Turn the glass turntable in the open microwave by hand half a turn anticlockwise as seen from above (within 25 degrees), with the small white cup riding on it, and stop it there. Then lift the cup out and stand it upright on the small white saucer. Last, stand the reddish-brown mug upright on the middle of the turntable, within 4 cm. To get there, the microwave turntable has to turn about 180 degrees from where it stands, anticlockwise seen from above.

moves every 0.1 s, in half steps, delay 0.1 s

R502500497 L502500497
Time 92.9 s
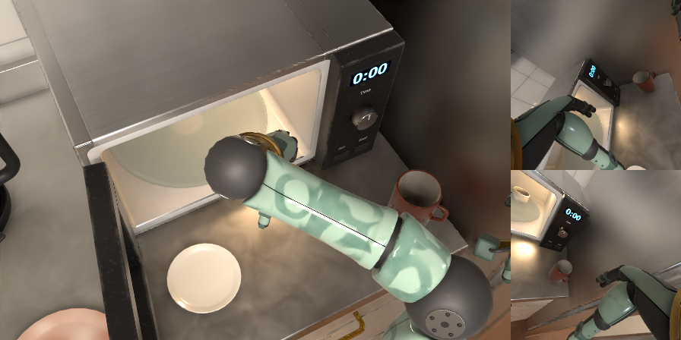C557 R577647322500600500531500595081t513490603i518589604m503590605e617617270 L508646338500600500469500405081t513510603i518411604m503411605e544615291

R502496497 L502494497
R502484497e498486503 L502482497e498484503
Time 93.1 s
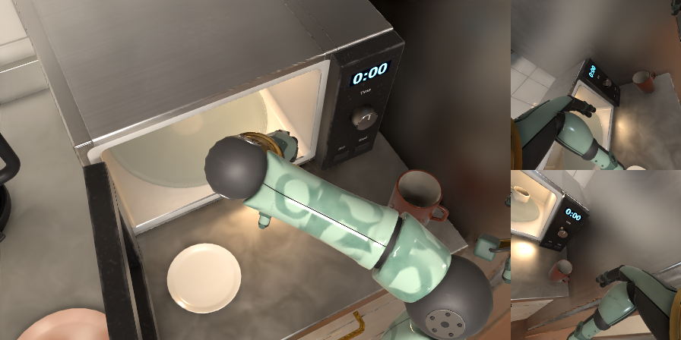C557 R577646322500600500531500595081t513490603i518589604m503590605e617617270 L509646338500600500469500405081t513510603i518411604m503411605e544615291

R501468496e498468503 L501468496e499466504
R501456496e498460503 L501456496e498458503
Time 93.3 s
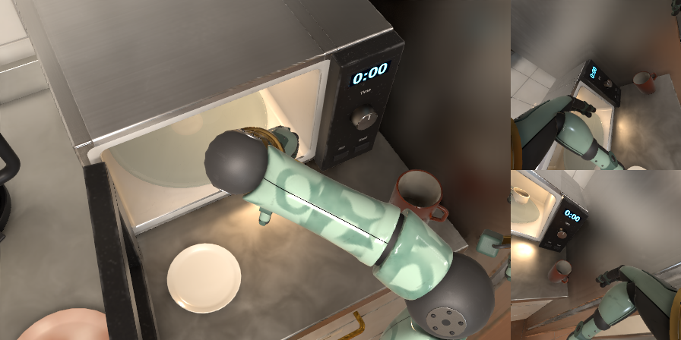C557 R577643322500600500531500595081t513490603i518589604m503590605e617613270 L509642338500600500469500405081t513510603i518411604m503411605e544611290

R502448497e493460503 L502448497e495458504
R502452497e496462502 L502452497e497460505
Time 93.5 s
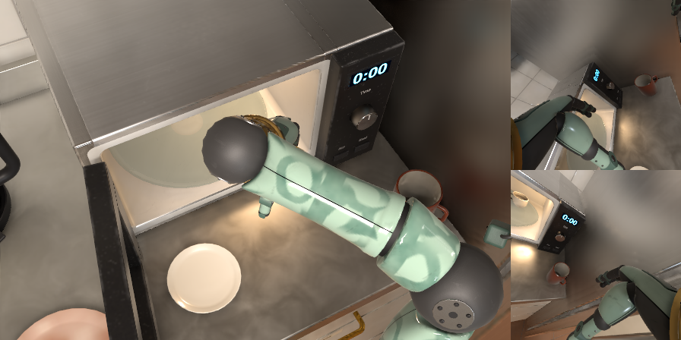C557 R577638321500600500531500595081t513490603i518589604m503590605e616610270 L509638338500600500469500405081t513510603i518411604m503411605e543609290

R502460497e498462503 L501458498e498460503
R502462497e498462503 L501460498e498460503
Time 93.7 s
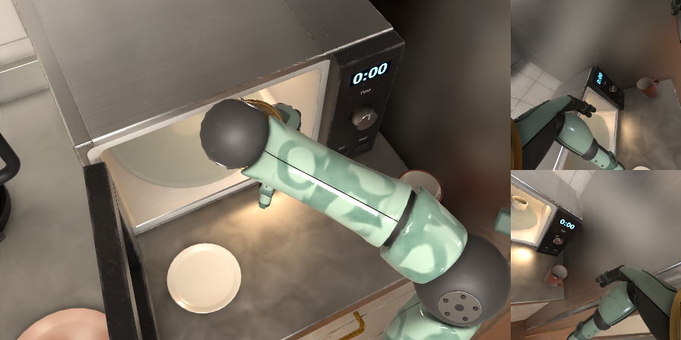C557 R577632321500600500531500595081t513490603i518589604m503590605e616604270 L508631338500600500469500405081t513510603i518411604m503411605e543602290

R502462497e498462503 L502460497e499462504
R502462497e498462503 L502462497e499462504
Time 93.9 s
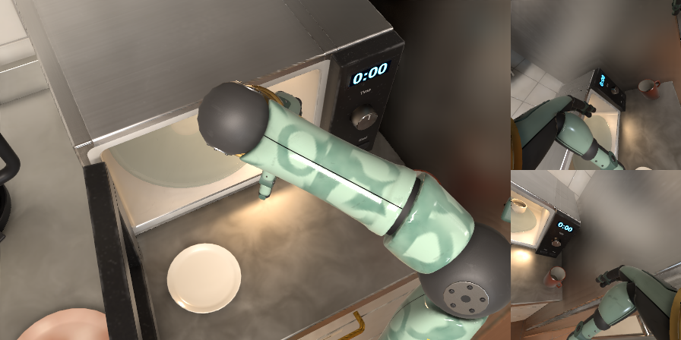C557 R577629322500600500531500595081t513490603i518589604m503590605e616601270 L508628338500600500469500405081t513510603i518411604m503411605e543600290

R502464497e499462504 L502464497e499462504
R502472497e504462505 L501472496e502462504
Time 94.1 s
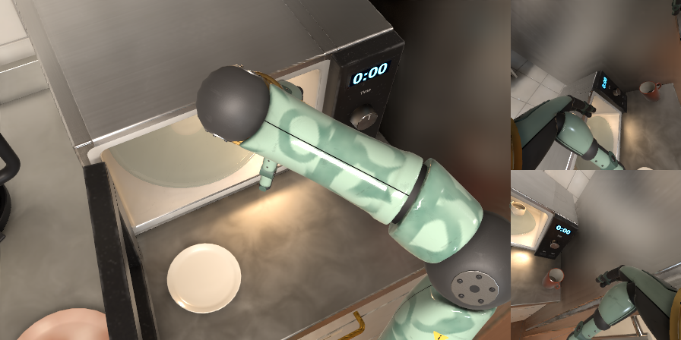C557 R577623322500600500531500595081t513490603i518589604m503590605e616595270 L509623338500600500469500405081t513510603i518411604m503411605e543593290

R501486496e502478504 L501486496e502476504
hold
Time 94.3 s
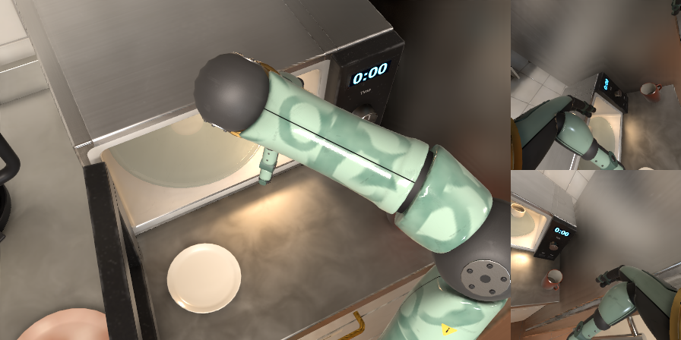C557 R577622321500600500531500595081t513490603i518589604m503590605e617591270 L508621338500600500469500405081t513510603i518411604m503411605e544590290

hold
hold
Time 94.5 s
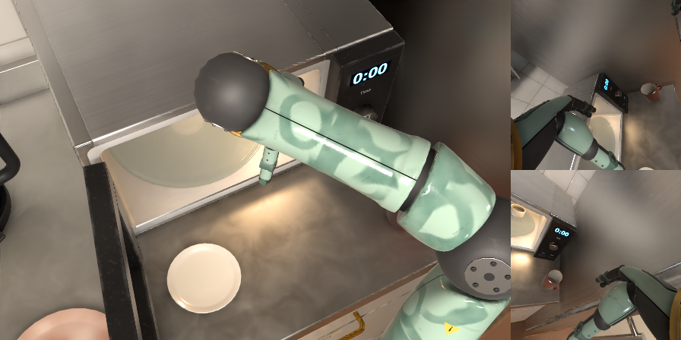C557 R577622322500600500531500595081t513490603i518589604m503590605e617591270 L508621338500600500469500405081t513510603i518411604m503411605e544590291

hold
R511500498 L494514501505490496500t500498501i500502501m500502500
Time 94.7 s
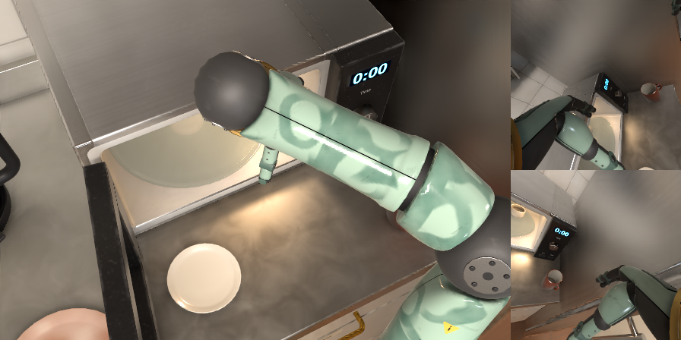C557 R577622322500600500531500595081t513490603i518589604m503590605e617591270 L508621338500600500469500405081t513510603i518411604m503411605e544590290

R520500499 L487530505508480491500t500495501i500505501m500505500
R529500503 L482540509509474487500
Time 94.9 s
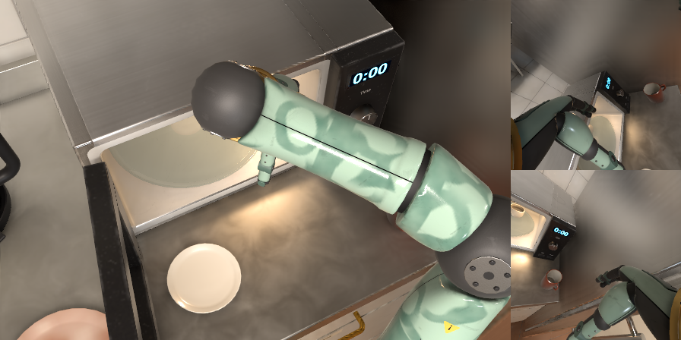C557 R579622322500600500531500595081t513490603i518589604m503590605e618592270 L507625339503600503476504403081t513508604i518413605m503412605e544590291

R535500505 L478548511510468485500t500493500i500505500m500505500
R532500503 L475550512512466486500t500494500i500505500m500505500
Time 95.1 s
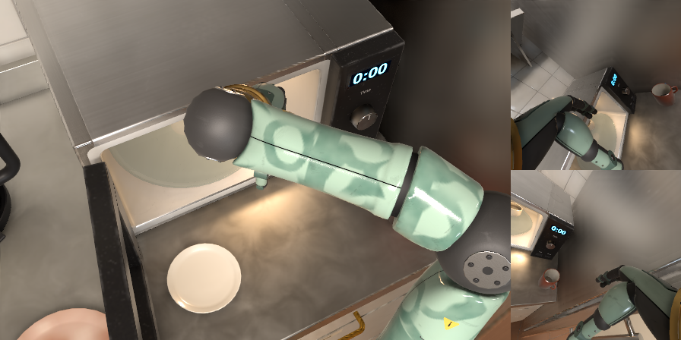C557 R583622323500600500531500595081t513490603i518589604m503590605e621592270 L504630341509599508489509401076t513505604i518417605m504415605e544591293

R523500501 L475550512512468486500t500495500i500505500m500505500
R513500499 L475550512512468486500t500494500i500505500m500505500
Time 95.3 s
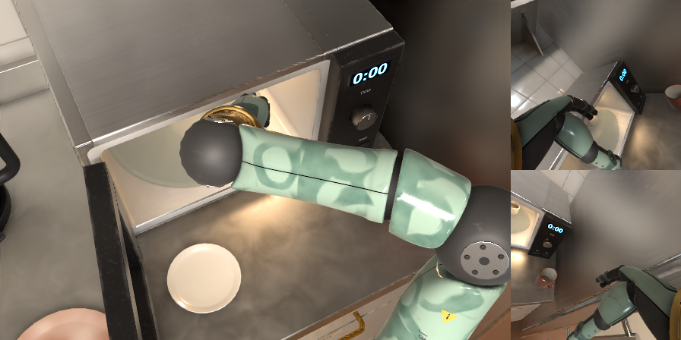C557 R585622323500600500531500595081t513490603i518589604m503590605e623592270 L502636343513598514502513401069t513501604i518420605m504419605e543592294

L475548512512468486500t500494500i500505500m500505500
L477548513512468486500t500494500i500505500m500505500
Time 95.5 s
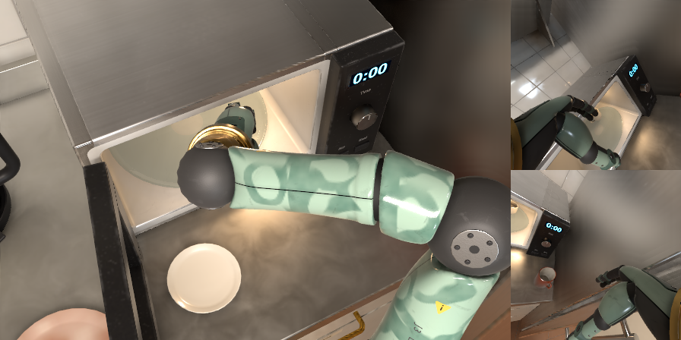C557 R586622324500600500531500595081t513490603i518589604m503590605e624592270 L499640345516597518512517402064t513498604i518422605m504421605e543592295

L478548514512468486500t500495500i500505500m500505500
L478548514512468486500t500495500i500505500m500505500
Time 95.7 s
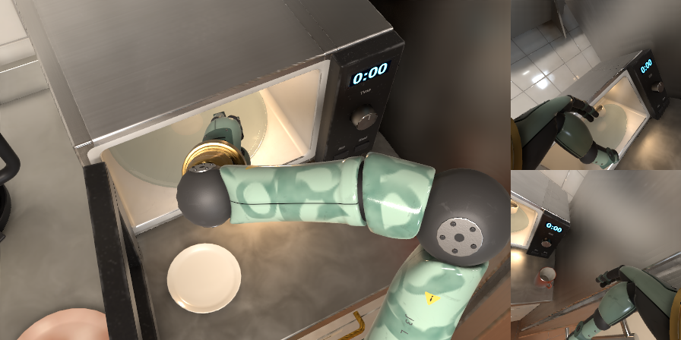C557 R585622323500600500531500595081t513490603i518589604m503590605e624592270 L496647347519595526528521406056t513494604i518426605m504425605e540593299

L475548515512468486500t500495500i500505500m500505500
L475548515512466486500t500495500i500505500m500505500
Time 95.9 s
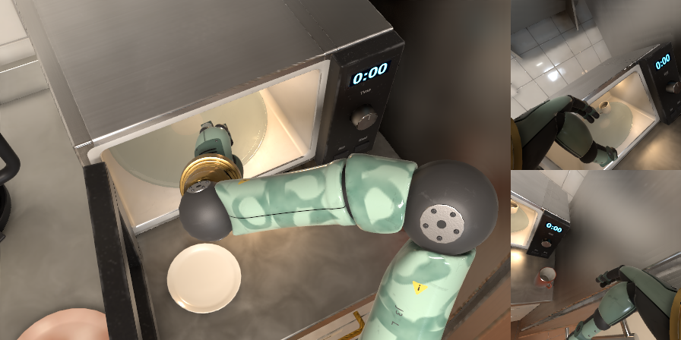C557 R586622324500600500531500595081t513490603i518589604m503590605e624592270 L494651349520593532538522410052t513492604i518429605m504427605e539594301

L476548517512466486500t500495500i500505500m500505500
L476546517512468486500t500496500i500505500m500505500
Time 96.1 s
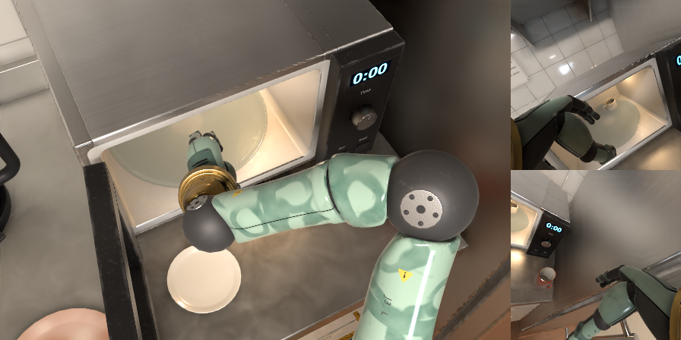C557 R586622324500600500531500595081t513490603i518589604m503590605e624592270 L490658352521589540553524419045t513489604i518432605m504431605e536597306

L473546518512468486500t500496500i500505500m500505500
L472544520512466486500t500496500i500505500m500505500
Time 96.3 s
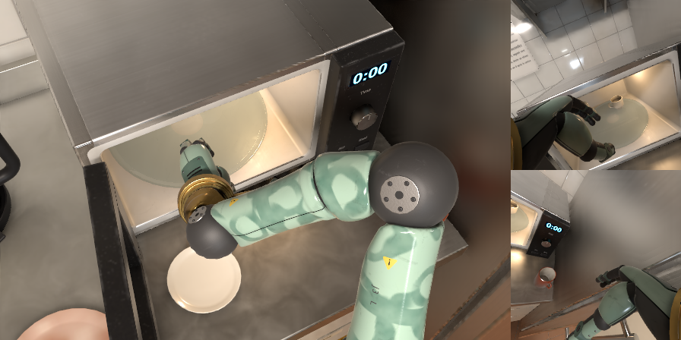C557 R586622324500600500531500595081t513490603i518589604m503590605e624592270 L488662354521587545561524425041t513487604i518434605m504433605e535598308

L474542521512466486500t500496500i500505500m500505500
L474542523513468485500t500496500i500505500m500505500
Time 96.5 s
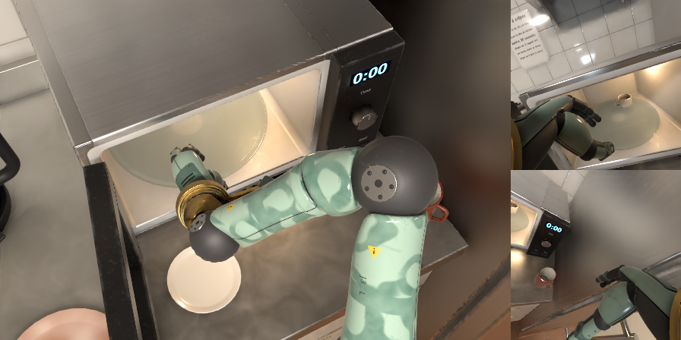C557 R586622324500600500531500595081t513490603i518589604m503590605e624592270 L484668357519583553574523437034t513484604i518438605m504437605e531603314

L473542525515468486500t500496500i500505500m500505500e489546536
L472542527514468487500t500496500i500505500m500505500e493548534
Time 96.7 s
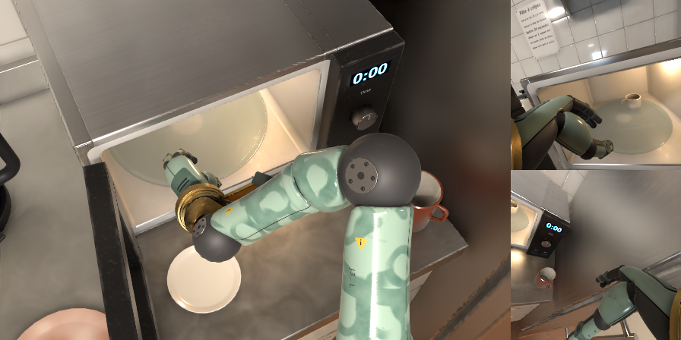C557 R586622324500600500531500595081t513490603i518589604m503590605e624592270 L481672360518580557581522445031t513483604i518440605m504439605e530605315

L472540527512468486500t500496500i500505500m500505500e492544529
L471538528512466486500t500496500i500505500m500505500
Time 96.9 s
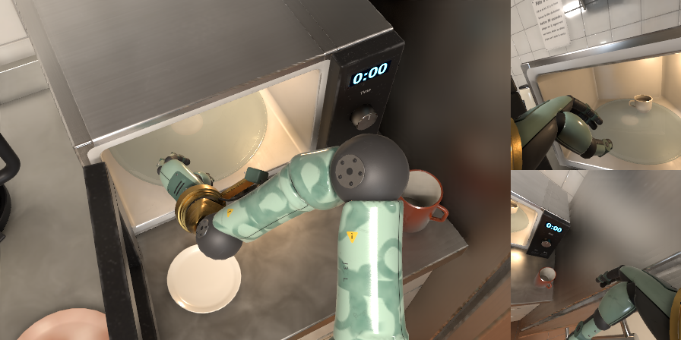C557 R586622324500600500531500595081t513490603i518589604m503590605e624592270 L478677364514576563588520457025t513480604i518443605m504442605e529611319

L472538530512466486500t500496500i500505500m500505500
L472540530512468486500t500496500i500505500m500505500
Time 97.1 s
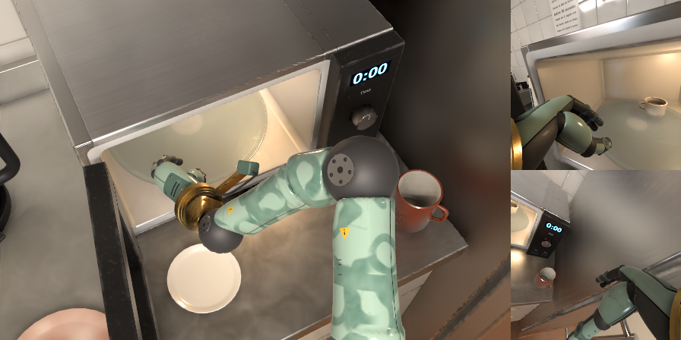C557 R586622324500600500531500595081t513490603i518589604m503590605e624592270 L474681368510573568594516469020t513478604i517446605m504445605e528615322

L472540530512468486500t500496500i500505500m500505500
L474538531512468486500t500496500i500506500m500505500
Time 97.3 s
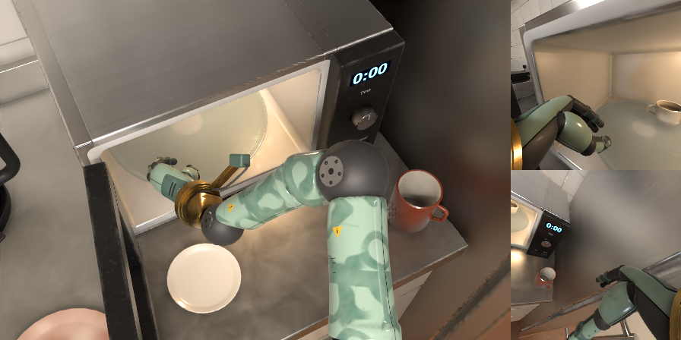C557 R586622324500600500531500595081t513490603i518589604m503590605e624592269 L471686371505569572598512482015t513476605i517449606m504448605e527620324

L474538531512468486500t500495500i500506500m500505500
L477534526511472488500t499495500i500506500m500505500
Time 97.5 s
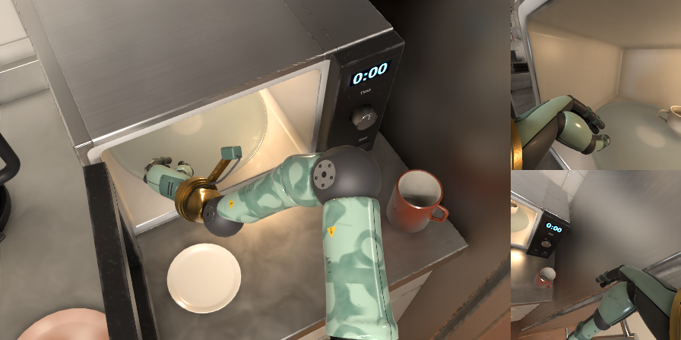C557 R586622324500600500531500595081t513490603i518589604m503590605e624592269 L467691376498565576600505498008t513473605i518453606m504452605e526628327

L485526519508478491500t499495500i500505500m500505500
L492512509505488493500t500495500m500505500
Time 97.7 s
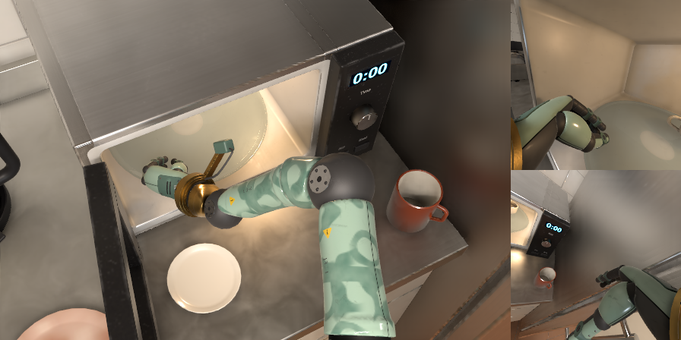C557 R586622324500600500531500595081t513490603i518589604m503590605e624592269 L465694379495563578600502505004t513471605i518456606m504454606e526630327

Lt500495500
Lt500495500
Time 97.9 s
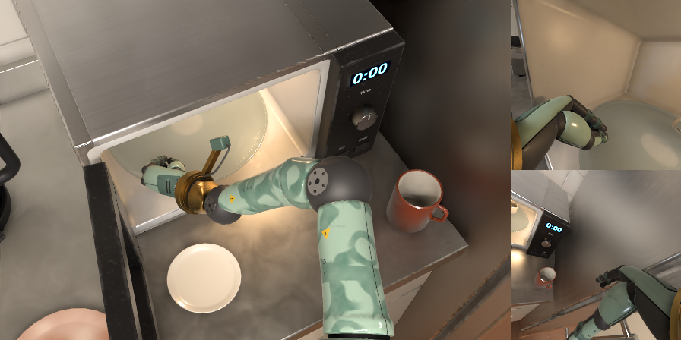C557 R586622324500600500531500595081t513490603i518589604m503590605e624592269 L464695380493562578600500509000t513468605i518458606m504457606e526632328

Lt500496499i500503499m500502499
L502498497t501487495i499509497m500505498
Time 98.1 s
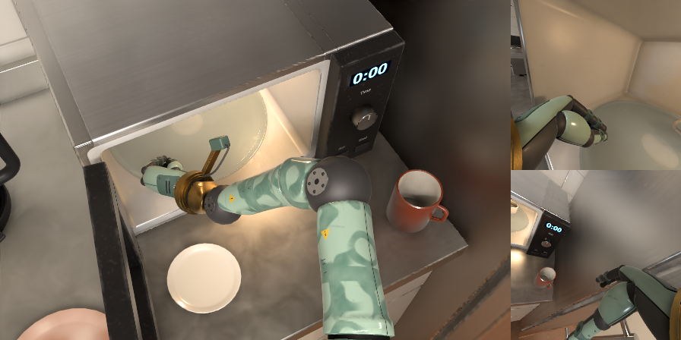C557 R586622323500600500531500595081t513490603i518589604m503590605e624592269 L464695380493562578600500508000t512466605i518457606m504458606e526632328

Lt502485493i499511495m500505497
R502500497 L502498497t501493498i499505498m500502499
R503500495 L503496495t501498499i500503499m500500499
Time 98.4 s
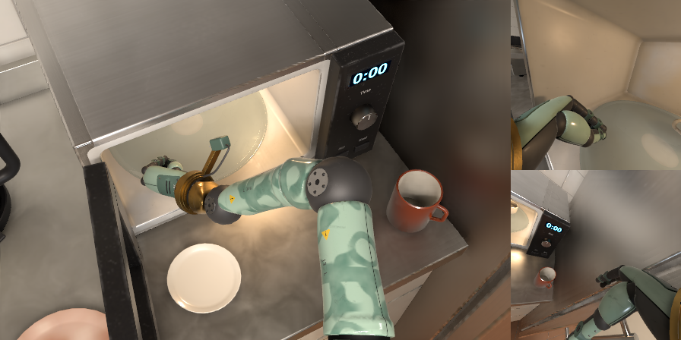C557 R586622323500600500531500595081t513490603i518589604m503590605e624592269 L464695380493562578600500508000t512464604i518459605m504460605e526632328

Li500502499m500501500
R502500494 L502498494t501498499m500501500
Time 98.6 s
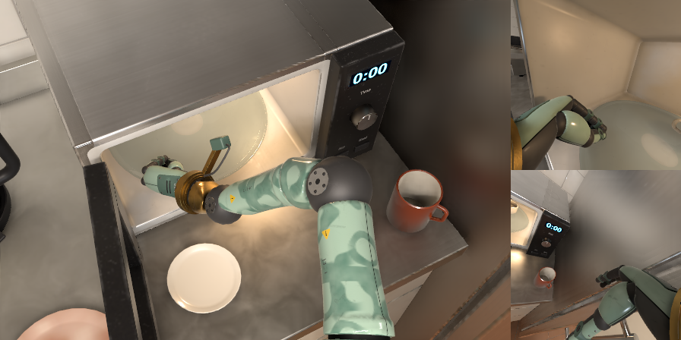C557 R586622324500600500531500595081t513490603i518589604m503590605e624592269 L464695380493562578600500508000t512465604i518458605m503459605e526632328

Lm500501500
hold
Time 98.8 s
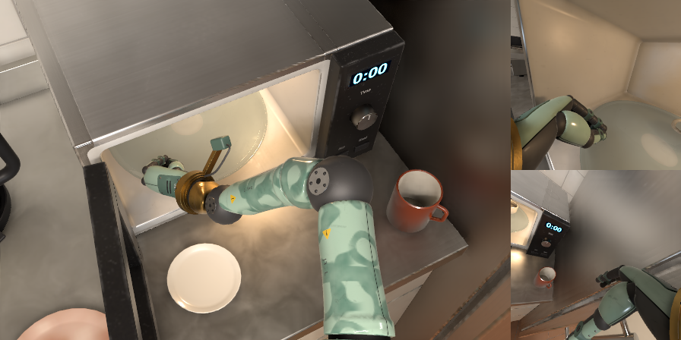C557 R586622323500600500531500595081t513490603i518589604m503590605e624592269 L464695379493562578600500508000t512465604i519458605m503459605e526632328

L501502498
L501510498500502500500
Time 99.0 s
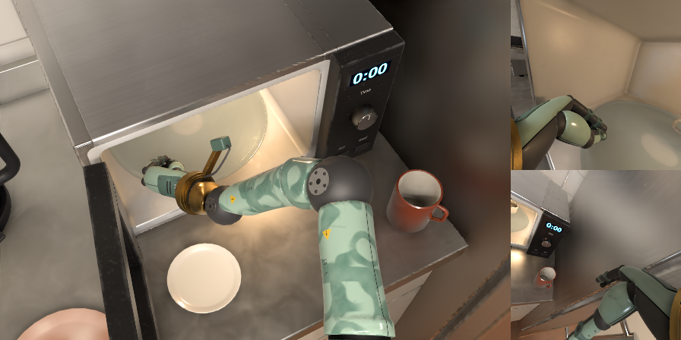C557 R586622323500600500531500595081t513490603i518589604m503590605e624592269 L464695379493562578600500508000t512465604i519458605m503459605e526632328

L502516497500506500500
L501518498502506501500
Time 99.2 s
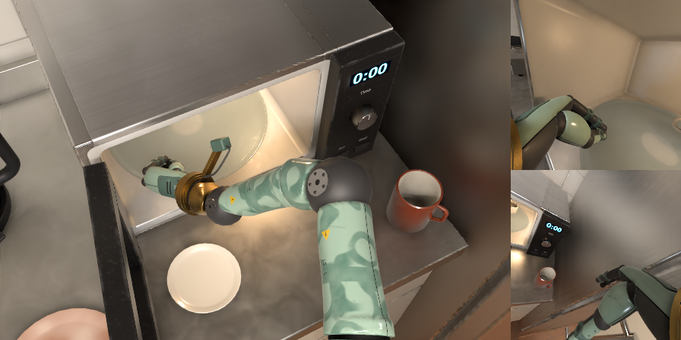C557 R586622323500600500531500595081t513490603i518589604m503590605e624592269 L464697379494562578600500507000t512465604i519458605m503459605e525634328

L499516497502506501500
L499514497500506500500
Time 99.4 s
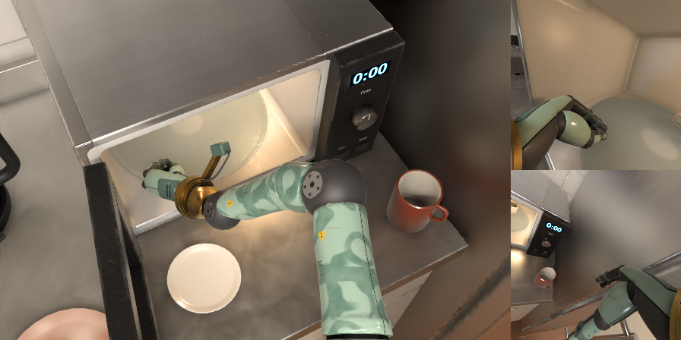C557 R586622323500600500531500595081t513490603i518589604m503590605e624592269 L464699380496562579600500505000t512465604i519458605m503459605e524636328

L508512496500504500500
L519510494498504499500
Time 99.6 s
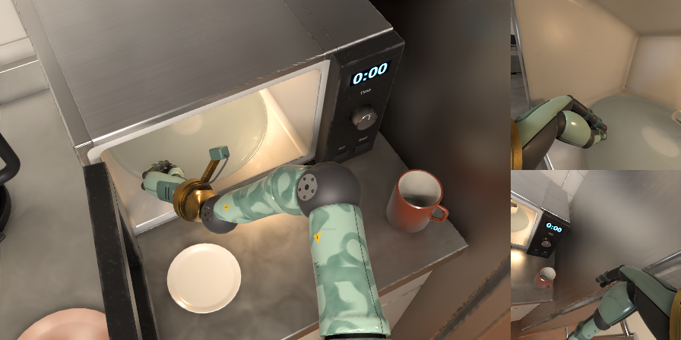C557 R586622323500600500531500595081t513490603i518589604m503590605e624592269 L464699380497561579600500503000t512466604i519458605m504461604e523636328

L531510494498506499500
L544510496497510501500e533502501
